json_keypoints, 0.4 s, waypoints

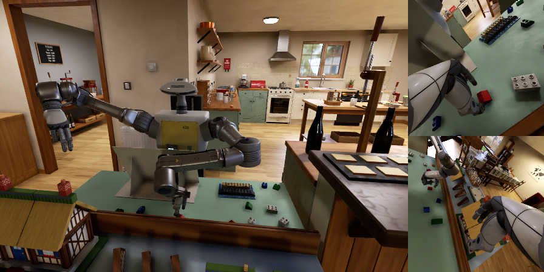R 541 -361 343, 0 0 -100, 71 71 0, 53, tips 13 16 134, 26 85 135, 7 85 135, -11 43 71. L 501 89 46, 0 0 -100, 99 -11 0, 33, tips 13 -17 134, 16 -84 135, 7 -47 80, -11 -44 71. Base. Camera 1252 286 637, -94 -12 -30, -13 99 0
{"right": {"points": [541.4, -361.8, 462.8, 515.6, -387.2, 342.7, 567.4, -335.5, 343.0], "thumb": [12.9, 16.0, 133.6], "index": [25.8, 85.5, 135.1], "middle": [6.8, 85.3, 134.6], "ring": [-10.7, 43.2, 71.4]}, "left": {"points": [501.0, 89.3, 165.6, 526.7, 86.4, 45.5, 474.4, 92.3, 45.7], "thumb": [13.1, -16.7, 133.7], "index": [16.4, -84.3, 135.3], "middle": [7.0, -46.9, 80.3], "ring": [-11.0, -43.8, 71.1]}, "base": [0.0, 0.0, 0.000]}

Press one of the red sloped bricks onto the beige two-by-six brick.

{"right": {"points": [541.7, -360.4, 463.0, 516.1, -386.6, 343.0, 567.4, -334.5, 343.0], "thumb": [12.7, 16.6, 133.6], "index": [25.8, 85.6, 135.2], "middle": [6.8, 85.1, 134.5], "ring": [-10.7, 43.2, 71.5]}, "left": {"points": [501.4, 87.4, 145.6, 522.8, 84.9, 25.5, 478.9, 89.8, 25.7], "thumb": [14.4, -21.8, 133.6], "index": [16.4, -75.7, 135.3], "middle": [6.9, -46.9, 80.4], "ring": [-11.1, -44.1, 70.4]}, "base": [0.0, -0.1, -0.001]}
